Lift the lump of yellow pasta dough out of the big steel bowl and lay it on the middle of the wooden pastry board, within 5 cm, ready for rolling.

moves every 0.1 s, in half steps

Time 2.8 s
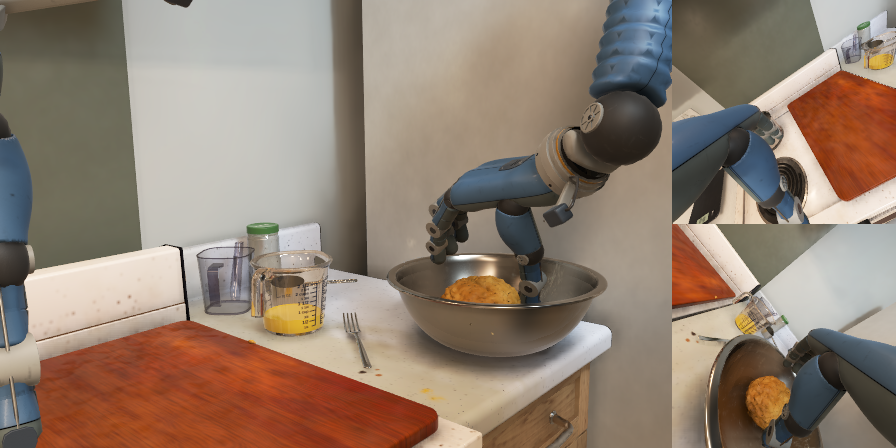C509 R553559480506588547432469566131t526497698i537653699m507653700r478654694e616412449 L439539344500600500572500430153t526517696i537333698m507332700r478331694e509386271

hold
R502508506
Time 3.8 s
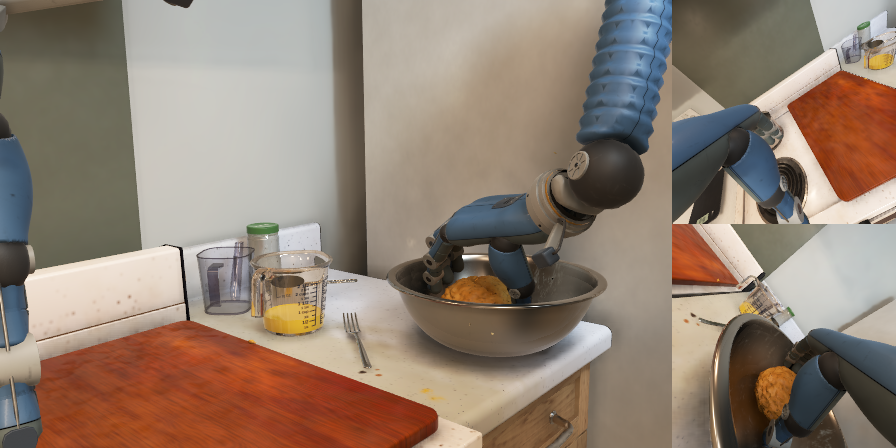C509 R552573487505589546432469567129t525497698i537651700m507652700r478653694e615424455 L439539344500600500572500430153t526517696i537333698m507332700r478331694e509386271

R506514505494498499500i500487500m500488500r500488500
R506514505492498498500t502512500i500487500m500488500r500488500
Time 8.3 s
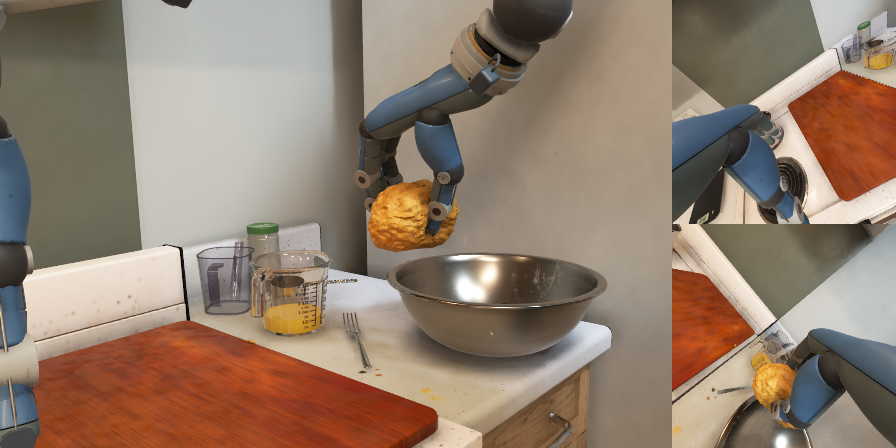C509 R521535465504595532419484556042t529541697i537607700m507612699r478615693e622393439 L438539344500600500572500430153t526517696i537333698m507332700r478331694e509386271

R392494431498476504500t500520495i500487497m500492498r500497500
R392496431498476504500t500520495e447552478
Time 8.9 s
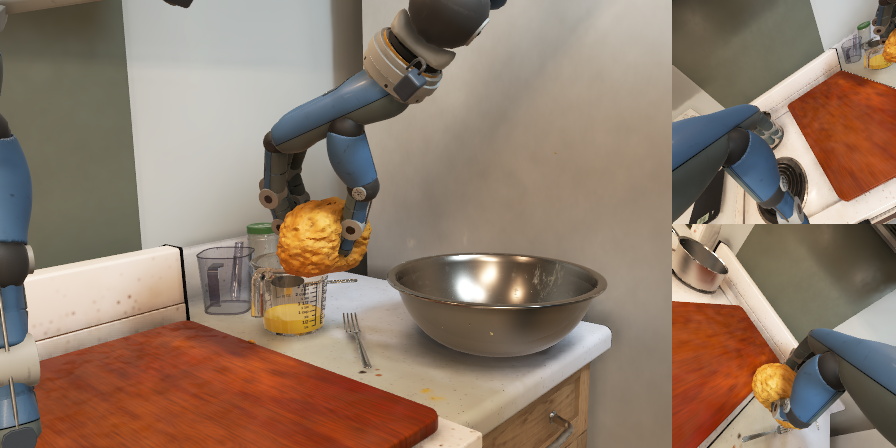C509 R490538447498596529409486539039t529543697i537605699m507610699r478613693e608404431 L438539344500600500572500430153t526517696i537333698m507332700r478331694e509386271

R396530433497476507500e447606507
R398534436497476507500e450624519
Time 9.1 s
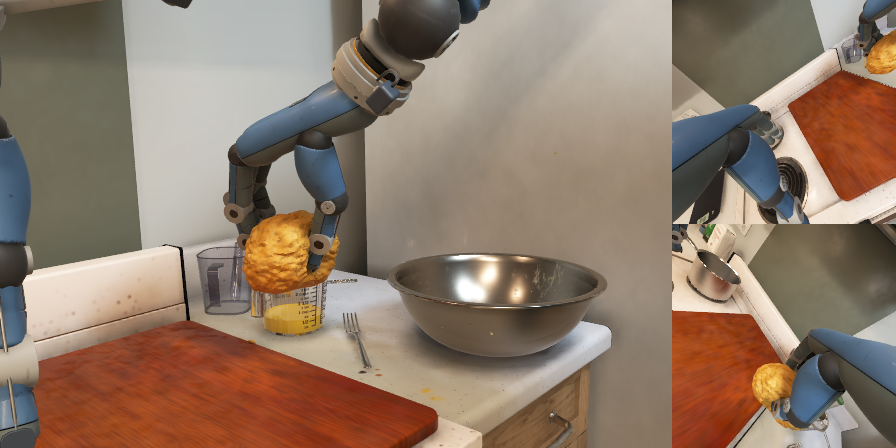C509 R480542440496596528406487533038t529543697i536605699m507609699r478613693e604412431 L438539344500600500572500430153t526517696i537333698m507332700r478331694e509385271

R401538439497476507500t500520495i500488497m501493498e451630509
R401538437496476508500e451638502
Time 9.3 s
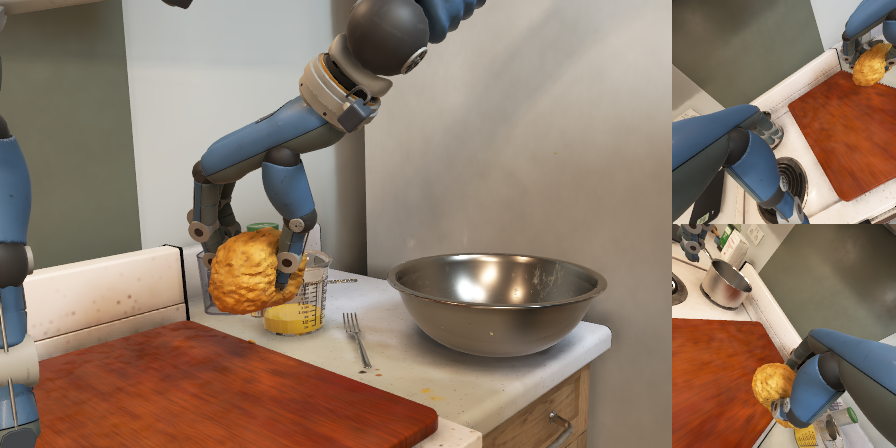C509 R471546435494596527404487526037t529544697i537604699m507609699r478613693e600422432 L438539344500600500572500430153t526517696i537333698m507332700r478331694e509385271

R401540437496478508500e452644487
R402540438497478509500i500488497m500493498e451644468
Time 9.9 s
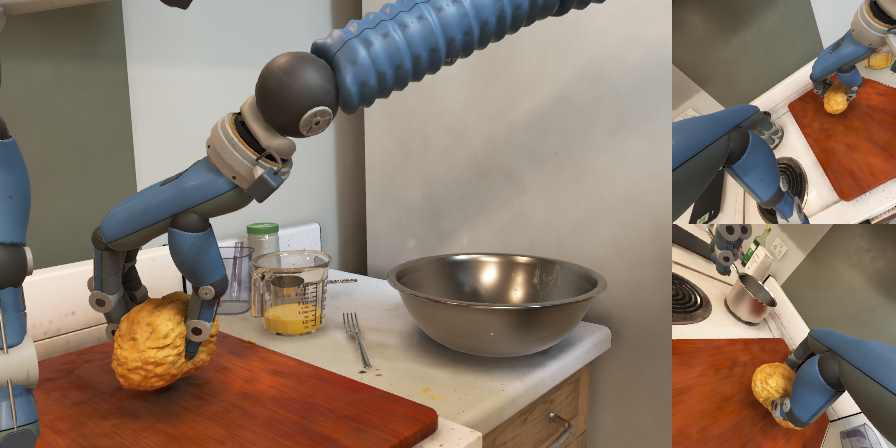C509 R448562420492597523402488515035t529545697i537603699m507608699r478612693e589457421 L438539344500600500572500430153t526517696i537333698m507332700r478331694e510385271

R492542496e492580467
R502530499t499517496e498570479
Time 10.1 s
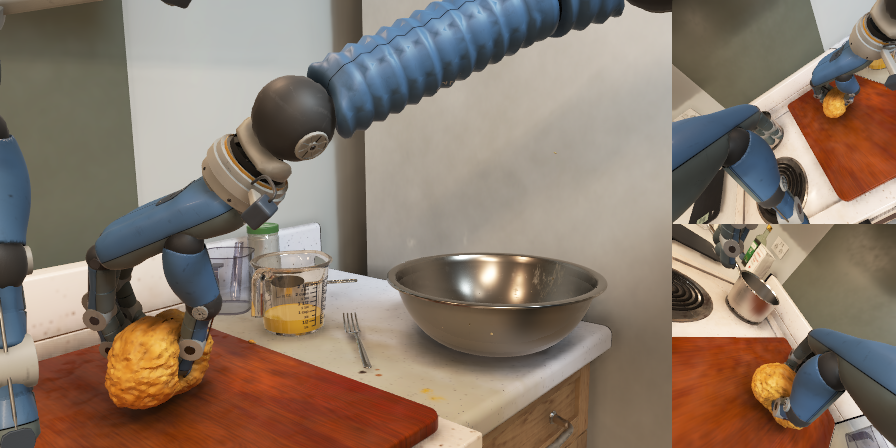C509 R446566420490597523402486515035t529545697i537603699m507608699r478612693e588462419 L438539344500600500572500430153t526517696i537333698m507332700r478331694e510385271

R508516502t499516496i500490497
Rt499514497i500491498r500499500
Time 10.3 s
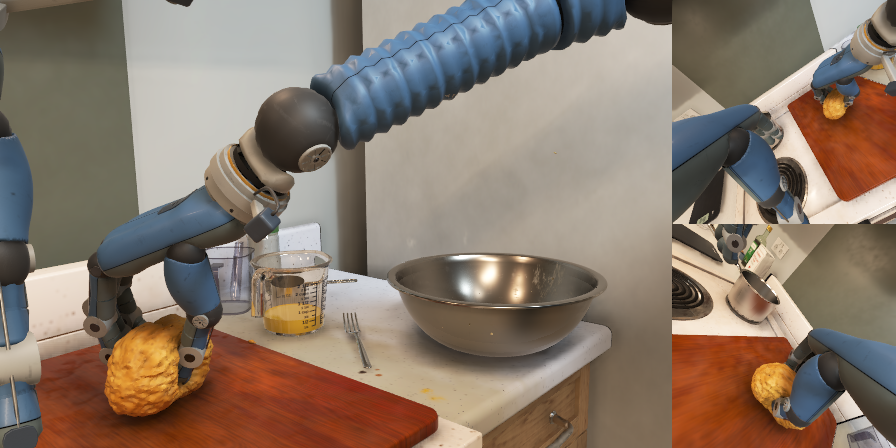C509 R446567420489597523402485515035t528545697i537603699m507608699r478612693e588465419 L439539344500600500572500430153t526517696i537333698m507332700r478331694e509385271

Rt499513497
Rt499512498i499492499m500495499
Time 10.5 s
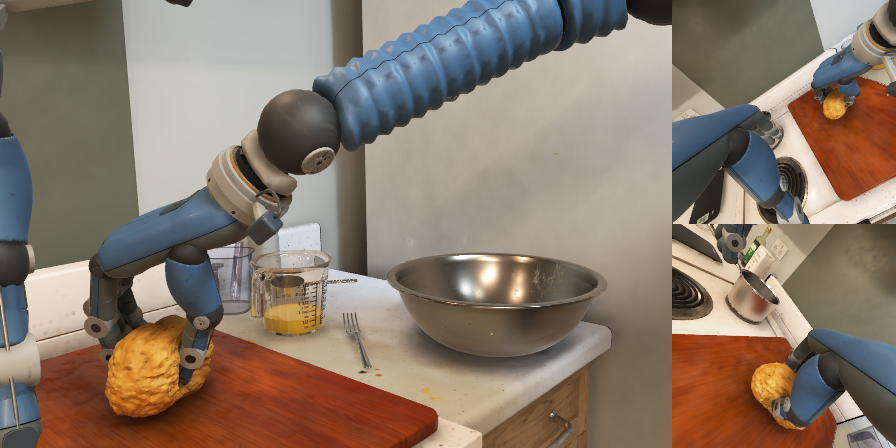C509 R446568420488596524402484515035t528545697i537603699m507608699r478613693e589465419 L439539344500600500572500430153t526517696i537333698m507332700r478331694e509385271

Rt499511498i499492498
R509496499
R509500499t499511498i500493498r500499500
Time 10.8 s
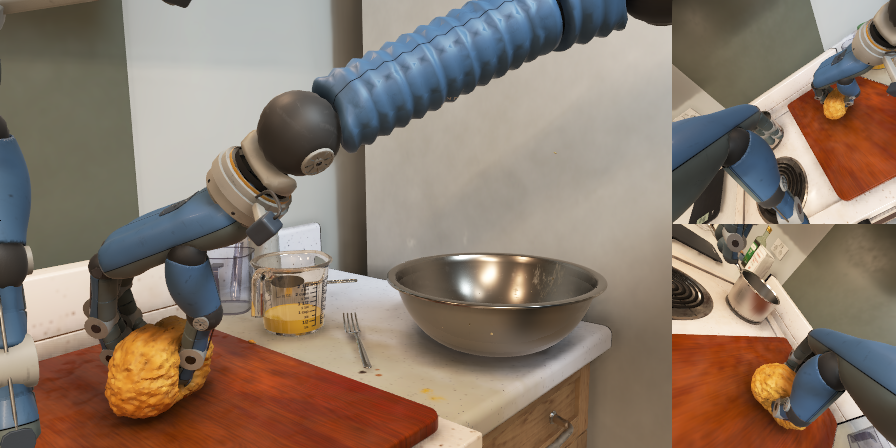C509 R446568420488596523402484515036t528544698i537603700m507608700r478613693e589465419 L438539344500600500572500430153t526517696i537333698m507332700r478331694e509385271

Rt499498501i500506501m500506501r500509501
R509498499t498474502i500529502m500520501r500526502
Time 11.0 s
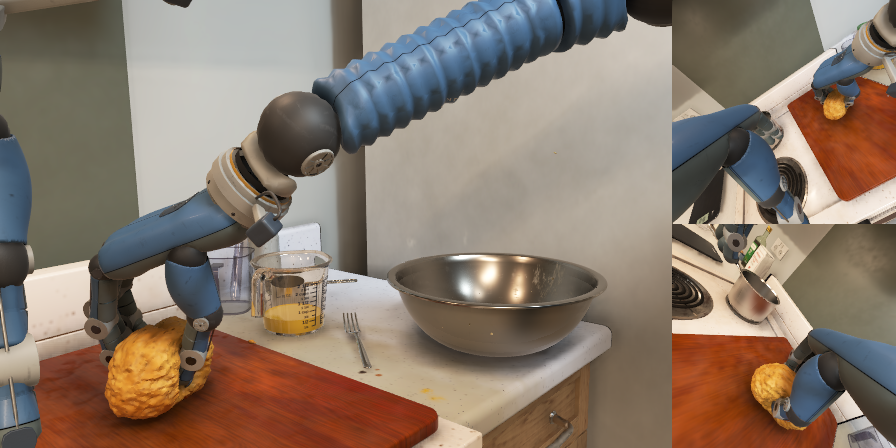C509 R446568420488596523402484515039t528542698i537605700m507609700r478614694e588466419 L439539344500600500572500430153t526517696i537333698m507332700r478331694e509385271

Rt499460501i500542501m500539500r501526502
R507492500t499460499i500535499m500533499r500527499
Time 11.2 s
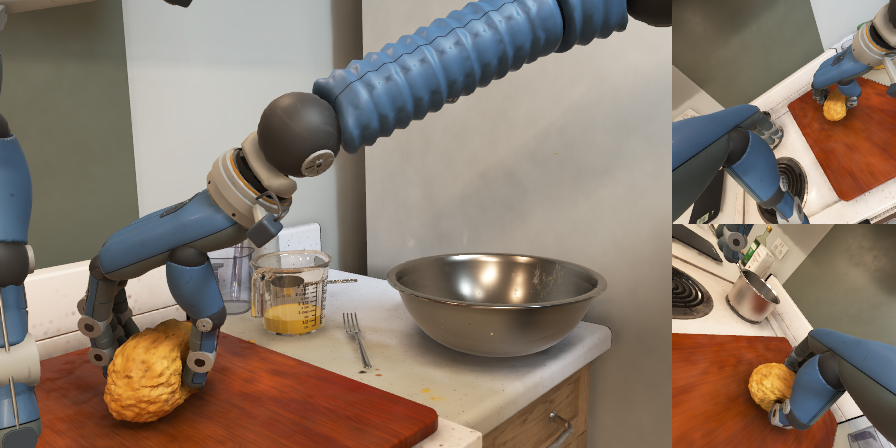C509 R446568420488596524402484515084t527521700i537631702m507629701r478635696e588466419 L439539344500600500572500430153t526517696i537333698m507332700r478331694e509385272

R509480496t500478498i500520498m500521499r500516498
R510462493m500507499
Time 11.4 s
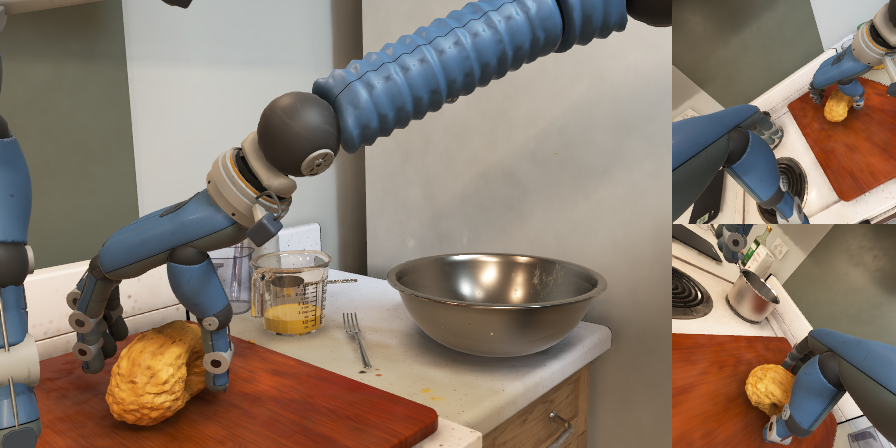C509 R446568420488597523402484515122t526501698i537647700m507648700r478648694e589465420 L438539344500600500572500430153t526517696i537333698m507332700r478331694e509385271

R510436490
R513414487
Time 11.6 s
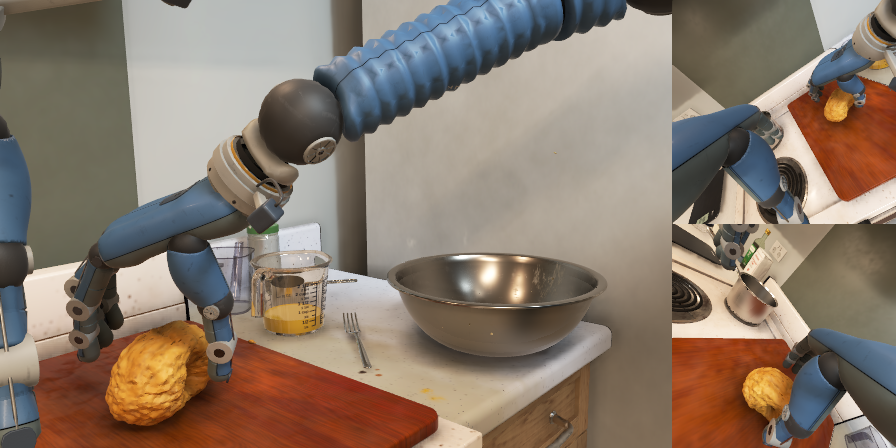C509 R446563420488596524402484515126t526499698i537650700m507650700r478651694e589461421 L438539344500600500572500430153t526517696i537333698m507332700r478331694e509385271

R518396483
R523388480t500501500
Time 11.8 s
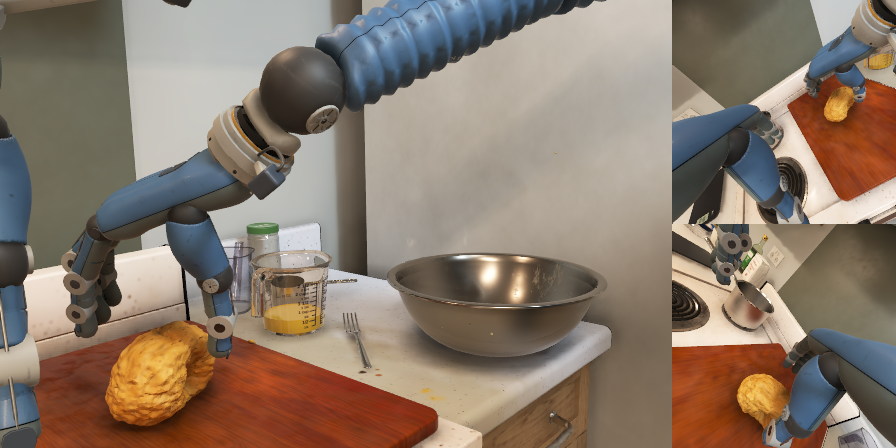C509 R447555418487596524402483515126t526499698i537650700m507650700r478651694e590454423 L439539344500600500572500430153t526517696i537333698m507332700r478331694e509385271

R525390476
R526400475
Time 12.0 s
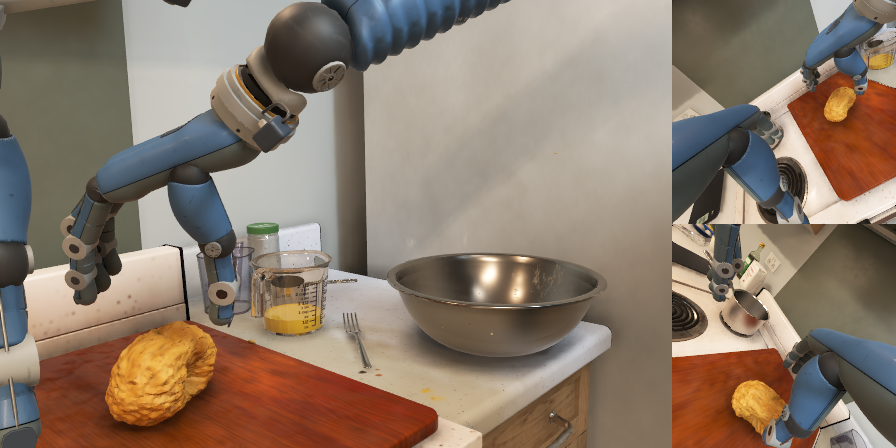C509 R449545416487596524403483515125t526499698i537650700m507650700r478651694e591446425 L439539344501600500572500430153t526517696i537333698m507332700r478331694e509385271

R523422480
R519444485
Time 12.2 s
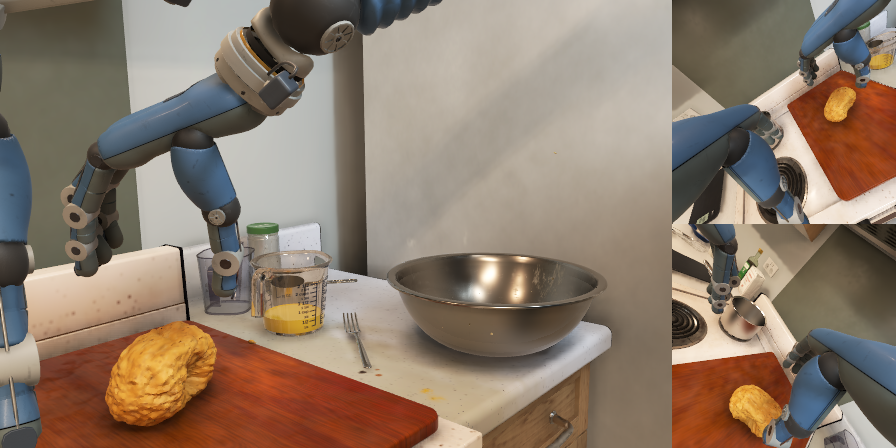C509 R451537414487596524403483515125t526499698i537650700m507650700r478651694e592440426 L439539344500600500572500430153t526517696i537333698m507332700r478331694e509385271

R513470491
hold
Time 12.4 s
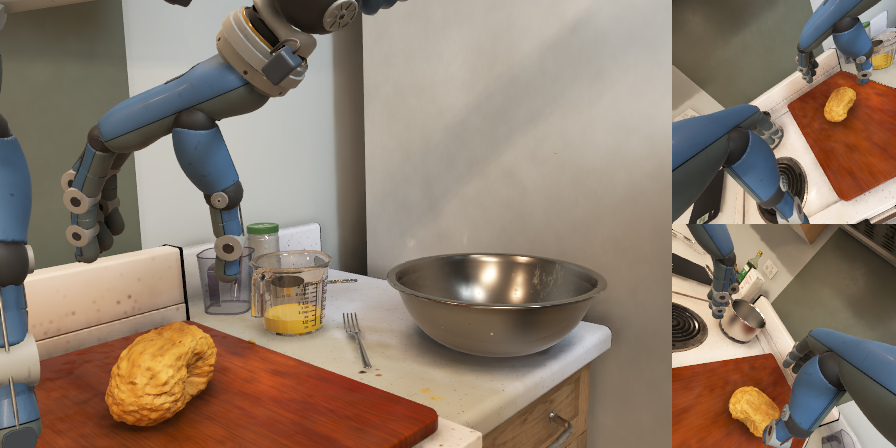C509 R452534413487596524402484515125t526499698i537650700m507650700r478651694e593437426 L439539344500600500572500430153t526517696i537333698m507332700r478331694e509385271

hold
R504496499500500500500
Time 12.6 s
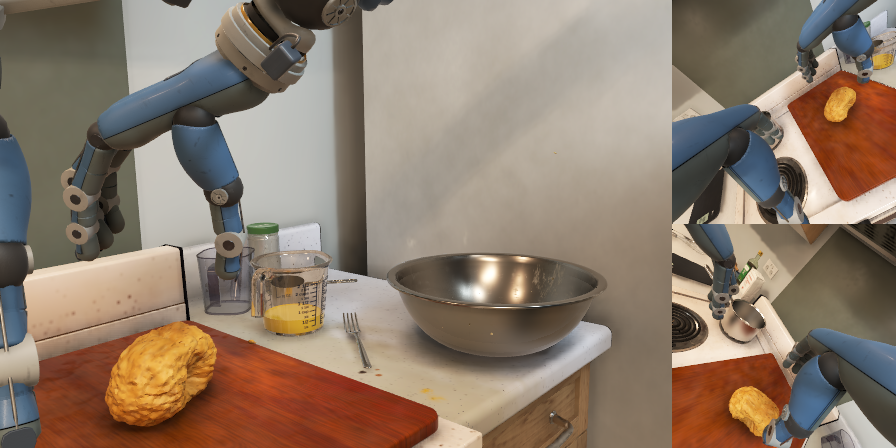C509 R452534413488596524402484515125t526499698i537650700m507650700r478651694e593437426 L438539344500600500572500430153t526517696i537333698m507332700r478331694e509386271

hold
hold
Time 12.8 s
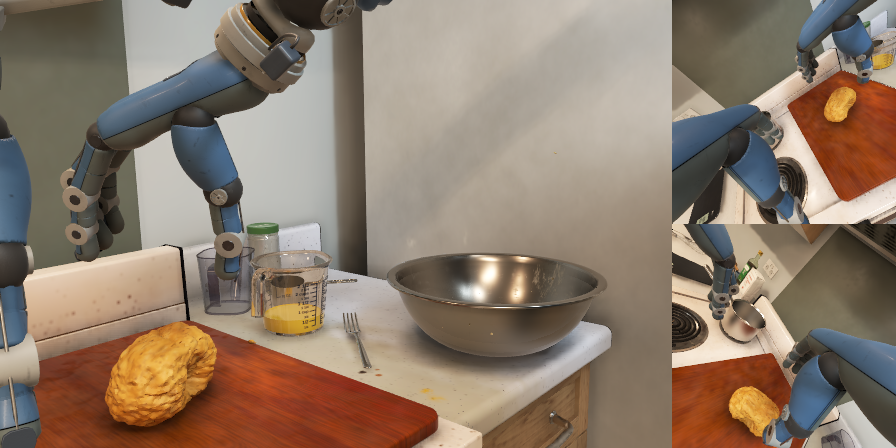C509 R451534413488596524402484515125t526499698i537650700m507650700r478651694e593437426 L438539344500600500572500430153t526517696i537333698m507332700r478331694e509385271

hold
R507496500
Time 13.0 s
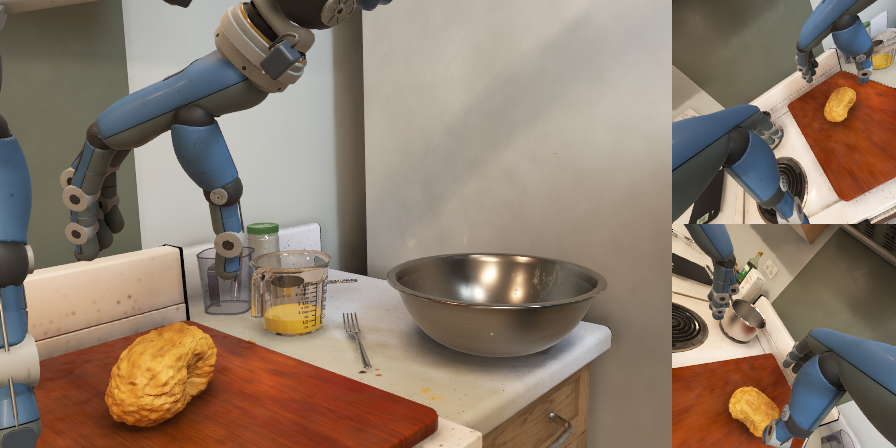C509 R452534413488596524402484515125t526499698i537650700m507650700r478651694e593437426 L439539344500600500572500430153t526517696i537333698m507332700r478331694e509385271

hold
hold
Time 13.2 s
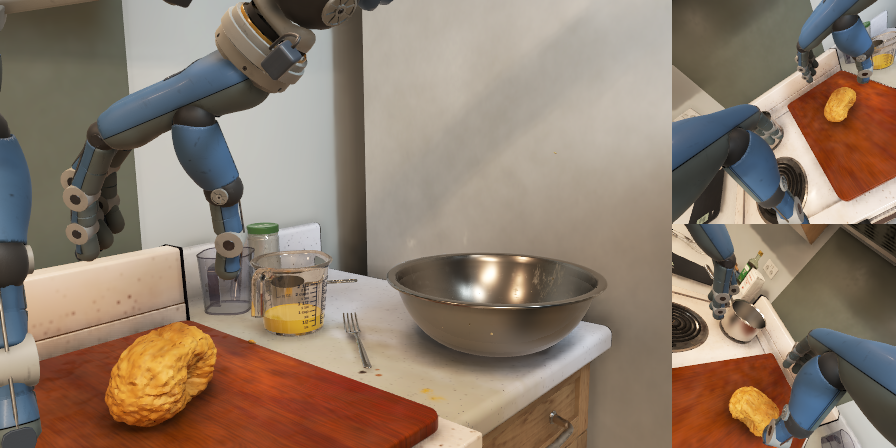C509 R452534413488596524402484515125t526499698i537650700m507650700r478651694e593437426 L439539344500600500572500430153t526517696i537333698m507332700r478331694e509385271

hold
hold
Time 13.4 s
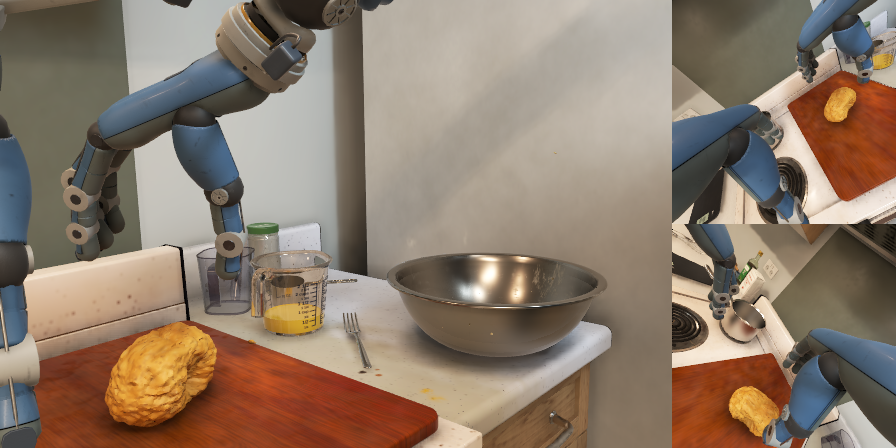C509 R452534413488596524402484515125t526499698i537650700m507650700r478651694e593437426 L439539344500600500572500430153t526517696i537333698m507332700r478331694e509385271

done
